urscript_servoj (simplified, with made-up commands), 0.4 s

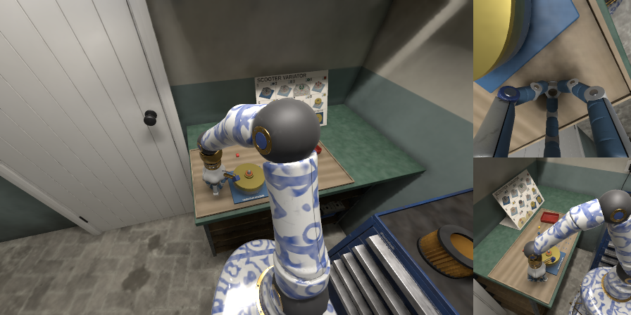R joints -11 22 15 113 -8 46 -86, 439 162 25, 0 -1 -100, -46 89 -1, 16, tips 0 -15 146, 15 9 146, -14 8 146. Torso joints 480. Base. Head -8 47. Camera 19 140 645, 68 -10 -73, -14 -99 0
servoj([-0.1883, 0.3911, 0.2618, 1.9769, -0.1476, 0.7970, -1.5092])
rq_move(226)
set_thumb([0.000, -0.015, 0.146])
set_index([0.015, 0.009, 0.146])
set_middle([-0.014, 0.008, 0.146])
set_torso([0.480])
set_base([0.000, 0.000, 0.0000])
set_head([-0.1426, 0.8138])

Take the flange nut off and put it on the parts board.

servoj([-0.1881, 0.3918, 0.2619, 1.9779, -0.1483, 0.7936, -1.5089])
rq_move(221)
set_thumb([0.000, -0.016, 0.147])
set_index([0.016, 0.009, 0.147])
set_middle([-0.016, 0.009, 0.146])
set_head([-0.1442, 0.8143])
